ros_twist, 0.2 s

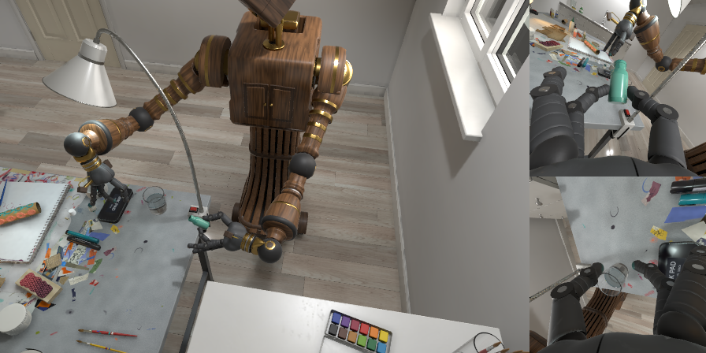R 574 -465 168, 17 37 -91, -4 -92 -38, 42, tips 0 -30 145, 23 100 131, 0 29 147, -23 101 131. L 640 -133 189, -25 -97 -1, -89 23 40, 20, tips 0 21 144, 23 -78 145, 0 -18 146, -23 -88 141. Camera 1242 157 1179, -64 -10 -76, -16 99 1

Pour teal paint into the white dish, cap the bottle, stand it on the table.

right_twist: {linear: {x: -0.050, y: -0.237, z: -0.071}, angular: {x: -0.38, y: 0.20, z: -0.19}}
right_gripper: {position: 0.042}
right_thumb: {thumb_x: 0.000, thumb_y: 0.000, thumb_z: 0.000}
right_index: {index_x: 0.000, index_y: 0.000, index_z: 0.000}
right_middle: {middle_x: 0.000, middle_y: 0.000, middle_z: 0.000}
right_ring: {ring_x: 0.000, ring_y: 0.000, ring_z: 0.000}
left_twist: {linear: {x: 0.019, y: -0.008, z: 0.055}, angular: {x: 0.17, y: -0.31, z: -0.04}}
left_gripper: {position: 0.006}
left_thumb: {thumb_x: 0.000, thumb_y: 0.000, thumb_z: 0.000}
left_index: {index_x: 0.000, index_y: 0.000, index_z: 0.000}
left_middle: {middle_x: 0.000, middle_y: 0.000, middle_z: 0.000}
left_ring: {ring_x: 0.000, ring_y: 0.000, ring_z: 0.000}
